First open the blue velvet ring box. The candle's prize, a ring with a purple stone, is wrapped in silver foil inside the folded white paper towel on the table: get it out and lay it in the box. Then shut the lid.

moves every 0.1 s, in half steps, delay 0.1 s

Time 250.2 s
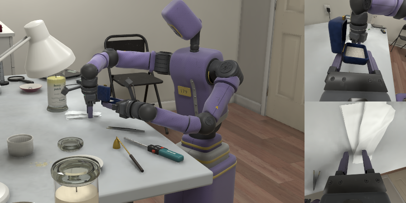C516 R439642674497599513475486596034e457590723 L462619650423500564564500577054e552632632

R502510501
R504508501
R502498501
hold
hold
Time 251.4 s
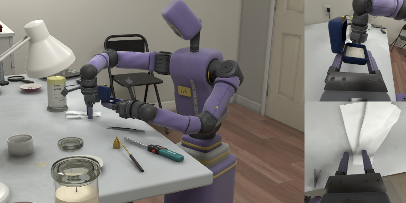C516 R439642675500600501475499597024e457591728 L462619650423500564564500577054e552632632

hold
hold
hold
R504496499
R508492483
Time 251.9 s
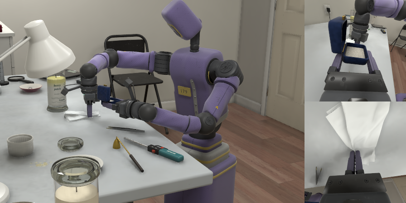C516 R439642674500600500475500597002e457591728 L462619650423500564564500577054e552632632

R510486468
R512484461
R510484464
R506472490
R499458519
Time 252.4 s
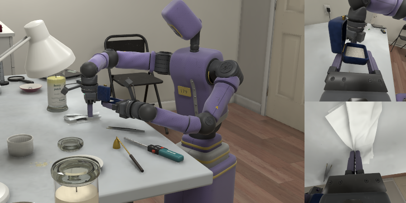C516 R441637667500600501475499597002e457590721 L462619650423500564564500577054e552632632

R496460537
R496470545
R493482550
R492492552
R494506552
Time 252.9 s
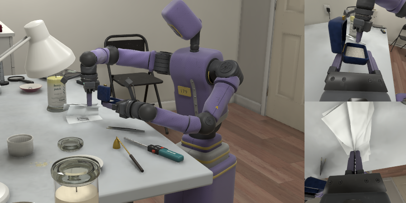C516 R438630679500600500475500597002e458589732 L462619650423500564564500577054e552632632

R494516545
R498512528
hold
hold
hold
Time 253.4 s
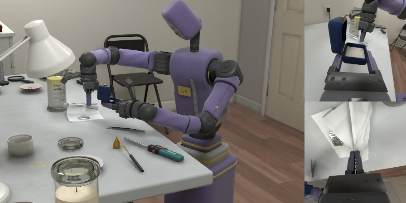C516 R437633685500600500475500597002e459590737 L462619650423500564564500577054e552632632

R502498501500500500518
hold
hold
hold
hold
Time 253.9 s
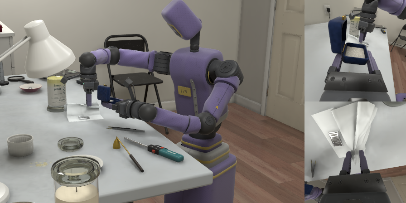C516 R437633685500600500475500597020e459590737 L462619650423500564564500577054e552632632

R502486499
R502470499
R497458490498500501500
R490452474e497476459
R479466450
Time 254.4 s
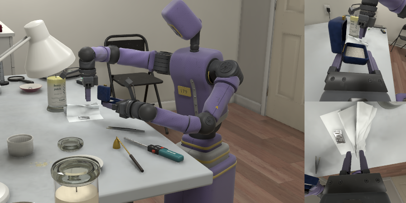C516 R436625682500600500475500597020e458587734 L462619650423500564564500577054e552632632

R470488430500500500516
R473516435500502500500
R483544455501506502500
R492550477501508502500
R500538494499506502500
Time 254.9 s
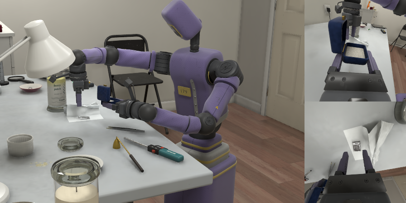C516 R429631668501600501479500598036e457588717 L462619650423500564564500577054e552632632

R504522501
R502508501
hold
hold
R505500503
R504512507
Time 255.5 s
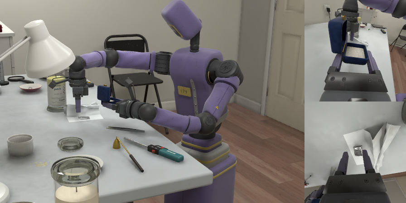C516 R429634668500600500480500598036e457589718 L462619650423500564564500577054e552632632

R501526510
R498528509
R500526508501500498500
R504522505
R505518503500500500464
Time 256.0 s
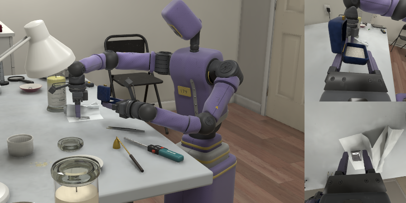C516 R428641670501600500480500598036e457592719 L462619650423500564564500577054e552632632

hold
hold
hold
hold
hold
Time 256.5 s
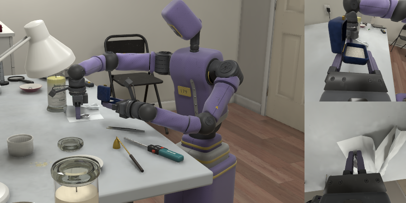C516 R428643670501600500480500598001e457593719 L462619650423500564564500577054e552632632

R504498501499500502500
R502490501498500509500
R502482501497500518500e501486510
R502480499495500526500
R502482499493500533500
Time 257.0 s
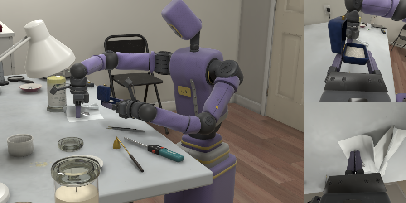C516 R428640670491600498480500598001e457590723 L462619650423500564564500577054e552632632

R502484499492500538500
R502484501491500542500
R505484503491500542500
R507484502491500542500
R507486502491500542500
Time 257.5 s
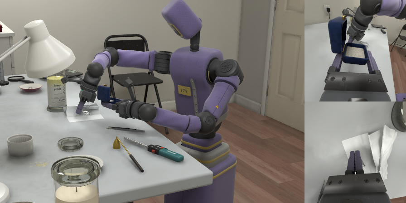C516 R428636670454588491480500598001e457590731 L462619650423500564564500577054e552632632

R507488502493500541500
R509490502493500541500
R511490501491500542500
R511492501491500542500
R511494501492498538500
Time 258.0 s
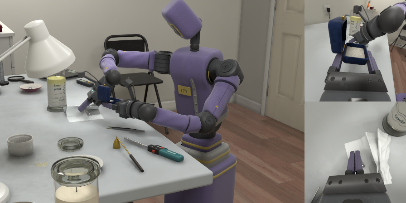C516 R430634670423562484480500598001e457593732 L462619650423500564564500577054e552632632

R509496502494498523500
R504496501
hold
hold
hold
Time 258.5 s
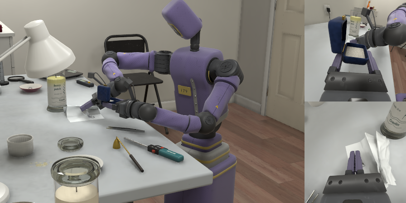C516 R431633671416551482479501598001e457595732 L462619650423500564564500577054e552632632

hold
R489494499501502498500
R479492498502502493500
R481498499506500484500
R490508501506500471500
R492514500507500460500
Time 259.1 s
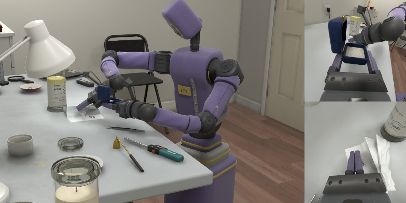C516 R427633670421559484480499598001e457593733 L462619650423500564564500577054e552632632

R492516502510500454500
R492516502511500451500
R492516500511500451500
R494514502511500451500
R497512503510500454500
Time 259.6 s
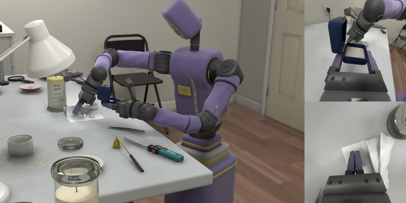C516 R424638670455589492480499598001e457591729 L462619650423500564564500577054e552632632

R498510501507500460500
R498508501506500469500
R501504502505500480500
R502502501502500487519
R502500501e498496480
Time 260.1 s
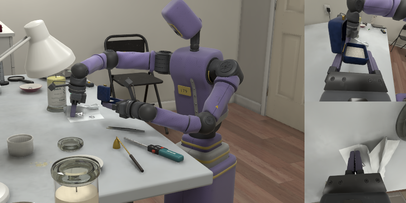C516 R422641670484599497479499598001e457592721 L462619650423500564564500577054e552632632

hold
hold
hold
hold
R502496501
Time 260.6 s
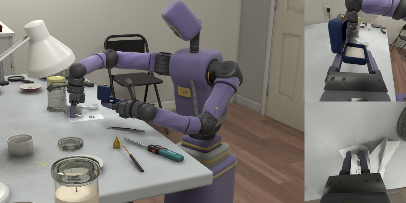C516 R422641670486599497479500598020e457591721 L462619650423500564564500577054e552633632

R502482501
R505468503502500499506
R529466506502500493500
R557472511503500489500
R571484515502500487500
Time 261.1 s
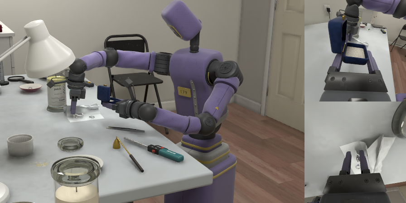C516 R426635671489599498479499598026e457588723 L462619650423500564564500577054e552633632

R573496517504500484500
R560502514502500487500
R542502509502500491500
R522500504
hold
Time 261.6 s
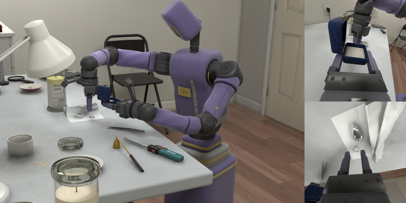C516 R440635674499600500479499598026e457589728 L462619650423500564564500577054e552633632

hold
R505512503499500498500
R505526505
R504528505
R503524503
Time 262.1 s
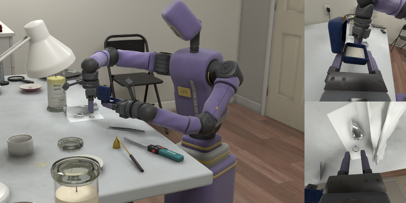C516 R441638675500600500479500598026e457591729 L462619650423500564564500577054e552633632

R502518501
R502514501
R504508501
hold
hold
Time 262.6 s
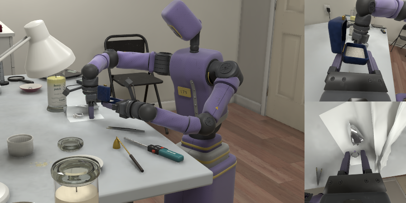C516 R441643675500600500479500598026e457592729 L462619650423500564564500577054e552633632

R502498501500500500490
hold
hold
hold
R502494499
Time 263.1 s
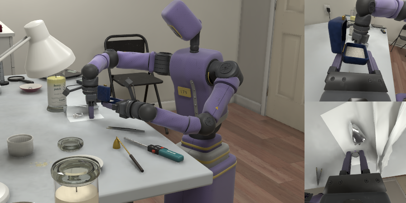C516 R441643675500600500479500598020e457592729 L462619650423500564564500577054e552633632

R500478500500500500496
R498464501e501480489
R496460499e501482489
R498464499
R500480500
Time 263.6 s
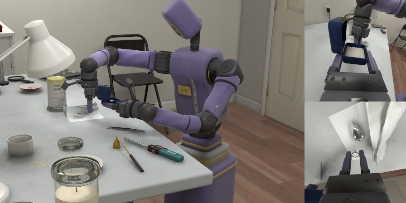C516 R439635674500600500479500598020e457589728 L462619650423500564564500577054e552632632

hold
hold
R507478496500494500500
R512456492500484500500
R520438488500476500500
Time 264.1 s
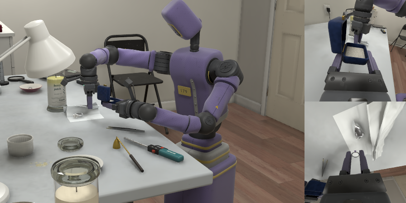C516 R440630674501600500474500597020e457587727 L462619650423500564564500577054e552632632

R526424480500468500500
R534426474500464500500
R542438465500464500500
R552454456500464500500e509472452
R562468447498464501500e511474445
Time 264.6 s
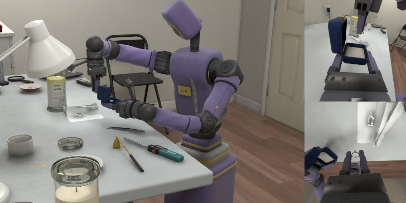C516 R450612665500600501444500583020e459579719 L462619650423500564564500577054e552632632

R567480443498466501500e513482444
R565488444500468500500
R548504451500474500500
R527520463498484499500
R508528477498492499500
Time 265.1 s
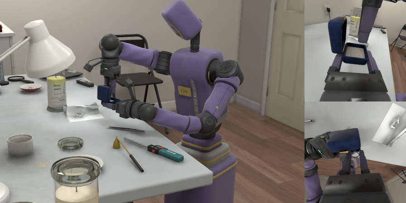C516 R463612651500600500424500565020e462577706 L462619650423500564564500577054e552632632

R499528488
R499524496
R502516501500500500510
R503508503500500500504
R502502501
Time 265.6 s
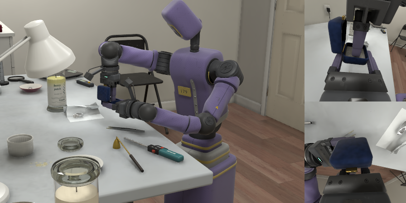C516 R463617649500600500423501564025e461580705 L462619650423500564564500577054e552632632

hold
R502496501
R505478503
R505462505497502503500
R505462503489500512500
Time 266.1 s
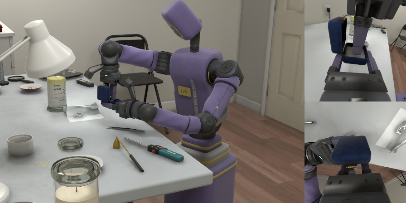C516 R463613649500600499424501565024e462578705 L462619650423500564564500577054e552632632

R502470499478500519500
R501478498473500522500
R499482498472500525500e496490530
R499484498472500525500e496494530
R501482498471500523500
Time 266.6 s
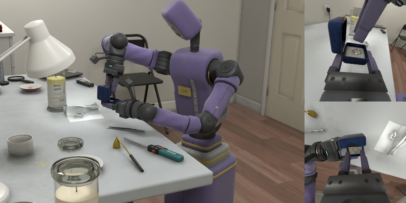C516 R462607649479594475424500564024e460575714 L462619650423500564564500577054e552632632

R501482496473500522500
R499482498475500522500
R502486499482500516500
R502490499488500510500
R502494499493500506500
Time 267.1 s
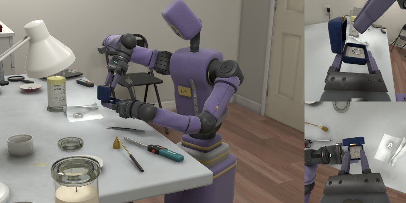C516 R462603648464582457424500564024e460576720 L462619650423500564564500577054e552632632

hold
hold
R495482491502500499484
R486468479
R473470464
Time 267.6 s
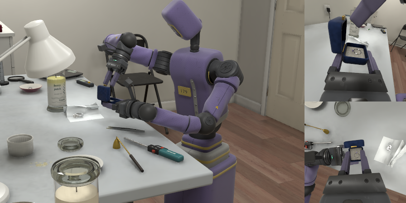C516 R460600646463582456423500564014e460575718 L462619650423500564564500577054e552632632

R462480453
R465492458500500500500
R475502470
R486518481
R496530493
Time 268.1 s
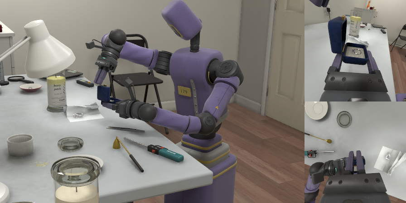C516 R452599636464582457423500564006e461575710 L462619650423500564564500577054e552632632

R512522513
R527508530e497496520
R533498534e498494521
R531496535
R530502533
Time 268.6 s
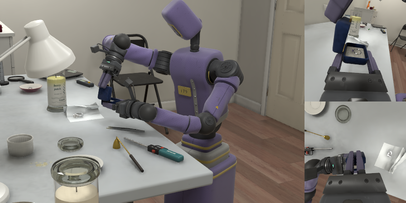C516 R457602642463582456423500564006e460576716 L462619650423500564564500577054e552632632

R530508531
R527514528
R524520524
R518522520
R515518515
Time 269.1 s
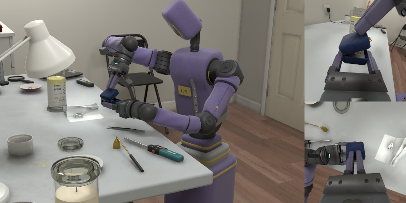C516 R463607650463582456424500564006e459577721 L462619650423500564564500577054e552632632

R511514509
R505508505
R502504501
R502498501
R502490501
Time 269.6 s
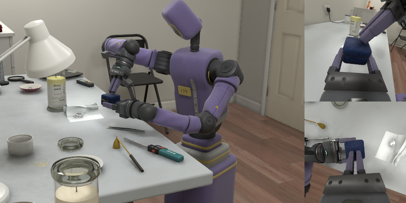C516 R464609651463582456423500564006e459578722 L462619650423500564564500577054e552632632

R502484499500500500540
R498488494500500500540
R495494489500500500540
R492498488500500500540
R493498490500500500535
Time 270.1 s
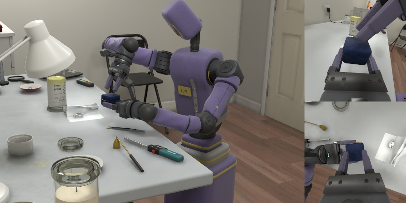C516 R462607649464582456424500564048e459578720 L462619650423500564564500577054e552632632

R498498494
hold
hold
R502512501
R502526501499500502500
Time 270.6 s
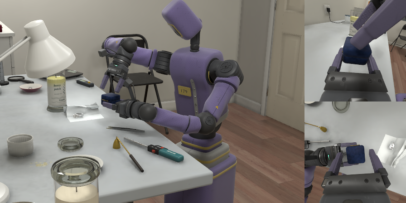C516 R462608648464582457424500565068e459578720 L462619650423500564564500577054e552632632

R502530501
R502526501
R502514501
hold
hold
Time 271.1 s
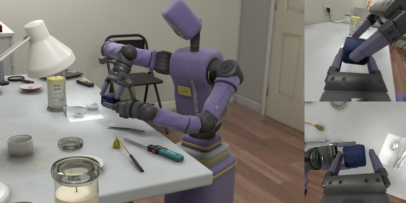C516 R462614648463582456424500564068e458581720 L462619650423500564564500577054e552632632

R504498499500500500480
hold
R502498501
hold
L504498501500500500514
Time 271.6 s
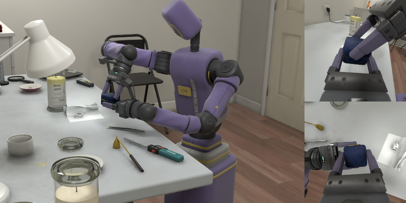C516 R462614648463582456423500564054e458581720 L462619650424500564564500576054e552632632

L506498498
R502498501501500502490
hold
R502498501500500500500
hold
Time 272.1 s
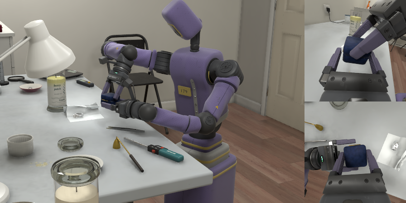C516 R462614648463582456423500564054e458581720 L462619650424500564564500576068e552632632

hold
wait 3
R489496512 L516498491
R469498523500502500500 L533498478
R441502527500516500500e499506527 L554492470
R418506527500532500500 L570488470
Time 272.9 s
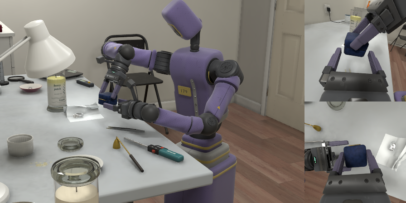C516 R456614651462582457425500566054e458582726 L467619646423500564564500577068e557633630

R405508525500540500500 L577482480
R399508525501544502500 L576476495
R397508525501546502500 L559480504
R397508525501546502500 L538486504
R399510525501546502500 L520492503
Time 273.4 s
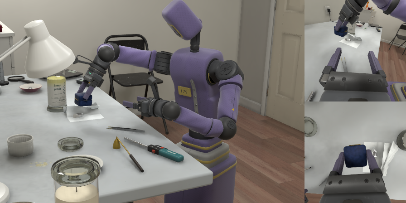C516 R429617658449582475456501590054e458585725 L484614643423500564564500577068e572635626

R401510524501546502500
R403510524501544502500e504502447
R410512521501540502500e507504438
R431520520499528504500e506510446
R452528514499518504500
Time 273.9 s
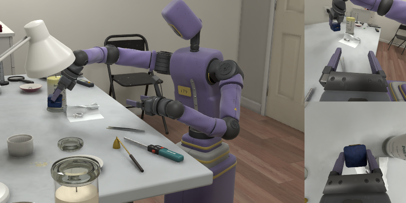C516 R402621664444583497494500600054e458586713 L486614643423500564564500577068e573634626

R465538510501510502500
R475544507
R481542507
R487536506
R497526503
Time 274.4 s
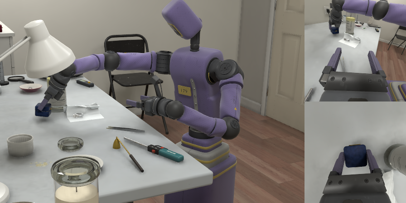C516 R392632666443582500500500600054e459592706 L486614643424500564564500576068e573634626

R503516503500500500514
R507506502
hold
hold
R507494502
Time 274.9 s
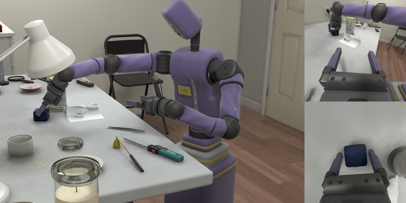C516 R391636666443582500500500600068e459593706 L486614643424500564564500576068e573634626

R511480503
R515462502 L504498501
R519440501
R523424500
R523420500
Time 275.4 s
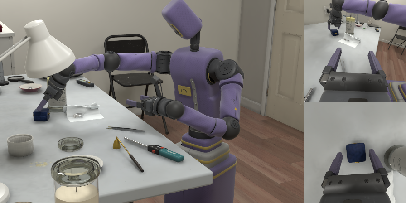C516 R393626666443582500500500600068e459588708 L486614643424500564564500576068e573634626

R520426498
R518444497
R514464498
R509482502
hold
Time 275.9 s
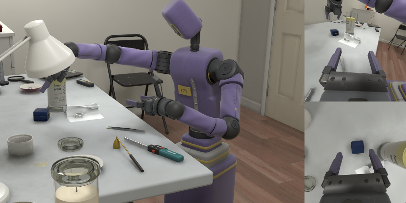C516 R397611665443582500500500600068e460582708 L486614643424500564564500576068e573634626

hold
hold
hold
hold
R507498502
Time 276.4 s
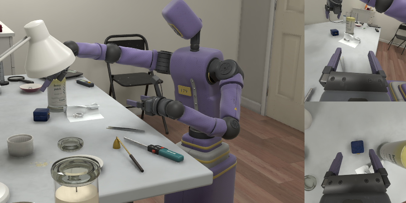C516 R397611665443582500500500600068e460582708 L486614643424500564564500576068e573634626

hold
hold
hold
hold
hold
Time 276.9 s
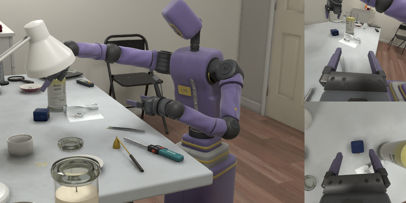C516 R397610665443582500500500600068e460582708 L486614643424500564564500576068e573634626

done
